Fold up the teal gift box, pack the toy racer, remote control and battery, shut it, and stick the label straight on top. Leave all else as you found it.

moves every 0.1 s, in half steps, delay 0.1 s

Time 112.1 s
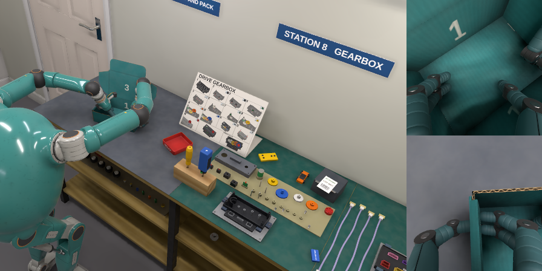C540 R433811631488589456404501529008t500491625i512515631m488516630e446753583 L400811652532590529558505419084t500552646i512450647m488450646e309761652

hold
R501502501485502495500t500507497i500486492m500490495e470494526
R501502501470502490500t500505499i500488494m500492496e437494553
R499506501469502491500t500503500i500490494m500494497
R500512500475502494500t500503499i500492495m500495498e431506544
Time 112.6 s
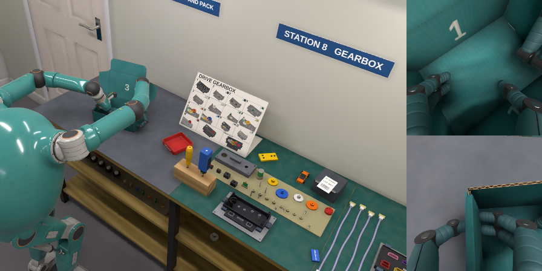C540 R433811631491581442405511529008t500490627i512514631m488516630e436753591 L400811652532590529558505419084t500552646i512450647m488450647e309760652

R503520497480500500500t500503499i500494496m500496499e434504538
R503524500487500501500t500502499i500495497m500497499e446512530
R504524501m500496499e464520518 Lm500506502
Rt500504498i500495498e479524510
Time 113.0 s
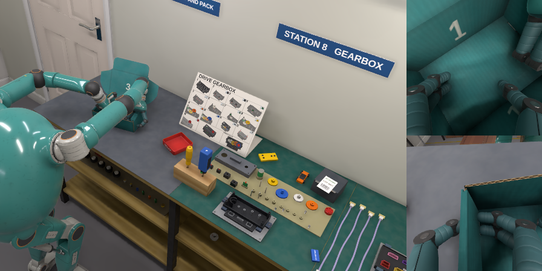C540 R433811631493577437405515528007t500488628i512512629m488514629e427751596 L400811652532590529558505419084t500552646i512450647m488450647e309761652

Rt500504498
Ri500496499m500497499 Lm500506501
Rt500505498
R503522492490504507500
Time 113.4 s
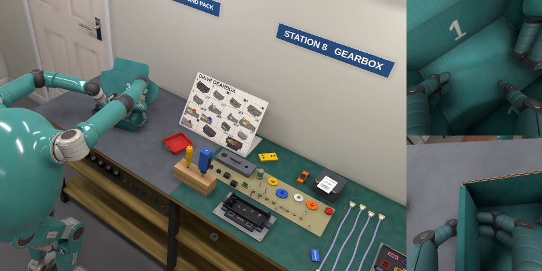C540 R433812632494578437405515528006t500488628i512510629m488513629e426750597 L400811652532590529558505419084t500552646i512450647m488450647e309761652

R502528487486504508500e469536514
R503528492e452544522
R503526494e460544516
Lt500498500m500506501
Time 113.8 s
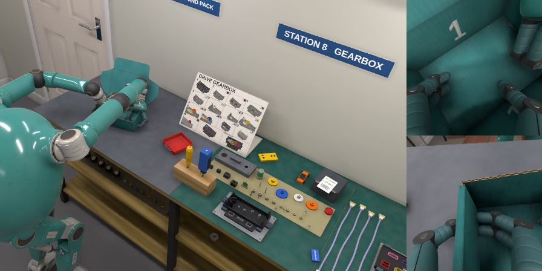C540 R433812632494576436405516527006t500487629i512510629m488511628e420751600 L400811652532590529558505419084t500551645i512450647m488450647e309761652

hold
hold
R502528487489506508500
Re483546505
